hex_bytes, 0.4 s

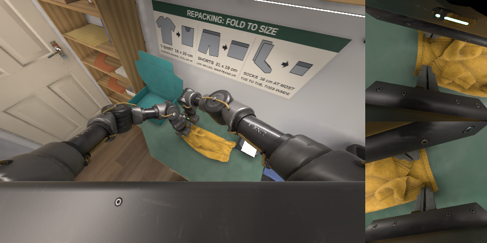R 57 748 449, 7 100 -4, -80 8 59, 2. L 12 747 377, 19 97 13, 80 -8 -59, 2. Base. Head 0 57. Camera 765, 0 84 54, 100 0 0

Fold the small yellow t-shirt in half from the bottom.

8028197107BA80B7FDF428297E371F82C7F980DFFF800800800800800
